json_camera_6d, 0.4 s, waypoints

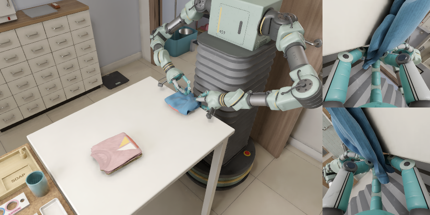R 131 -76 1298, 54 82 -19, 52 -15 84, 4, tips 0 -5 145, 15 9 147, -6 4 144. L 187 -37 1251, -61 -2 79, -79 -5 -61, 3, tips 0 5 144, 14 -8 147, -6 -5 144. Base. Camera 1642, 0 -76 -65
{"right": {"position": [0.131, -0.076, 1.298], "rotation": [-0.659, 0.557, 0.505, 0.520, -0.146, 0.841], "gripper": 0.004, "thumb": [0.000, -0.005, 0.145], "index": [0.015, 0.009, 0.147], "middle": [-0.006, 0.004, 0.144]}, "left": {"position": [0.187, -0.037, 1.251], "rotation": [-0.051, 0.998, -0.020, -0.793, -0.053, -0.607], "gripper": 0.003, "thumb": [0.000, 0.005, 0.144], "index": [0.014, -0.008, 0.147], "middle": [-0.006, -0.005, 0.144]}, "base": [0.000, 0.000, 0.000]}

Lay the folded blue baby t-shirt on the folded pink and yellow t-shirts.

{"right": {"position": [0.127, -0.089, 1.291], "rotation": [-0.599, 0.556, 0.576, 0.582, -0.192, 0.790], "gripper": 0.000, "thumb": [0.000, 0.002, 0.140], "index": [0.002, 0.001, 0.141], "middle": [0.002, -0.001, 0.139]}, "left": {"position": [0.187, -0.046, 1.241], "rotation": [0.019, 0.999, 0.048, -0.787, 0.044, -0.615], "gripper": 0.000, "thumb": [0.000, -0.002, 0.140], "index": [0.001, 0.000, 0.140], "middle": [0.002, 0.001, 0.139]}, "base": [0.000, 0.000, 0.000]}
